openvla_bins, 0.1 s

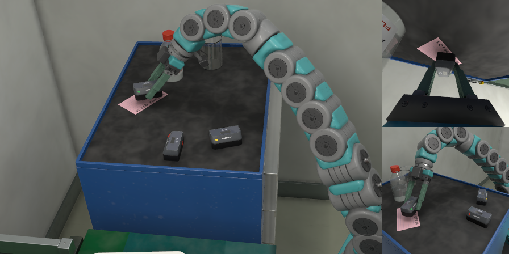R -116 -106 1455, -58 67 47, 13 64 -75, 41. Camera 1686, -7 -79 -61

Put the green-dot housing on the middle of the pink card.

125 132 133 128 132 131 105
